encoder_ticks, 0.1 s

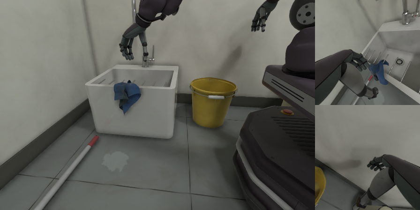R joints -71 57 -50 87 5 30 34, 637 95 576, 0 0 -100, 100 0 0, 114, tips 15 -24 137, 21 109 141, 4 109 141, -13 110 136, -28 111 118. L joints 39 11 -27 116 -40 -1 34, 275 735 475, 0 0 -100, -49 -87 0, 66, tips 15 -1 140, 21 -83 140, 4 -82 140, -13 -83 136, -27 -86 120. Torso joints 74. Camera -478 549 616, 89 11 -45, 12 -99 -1
1241,2700,1475,3043,2102,2389,2434,114,15,-24,137,21,109,141,4,109,141,-13,110,136,-28,111,118,2493,2175,1738,3362,1594,2038,2438,66,15,-1,140,21,-83,140,4,-82,140,-13,-83,136,-27,-86,120,74

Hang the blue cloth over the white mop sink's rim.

done
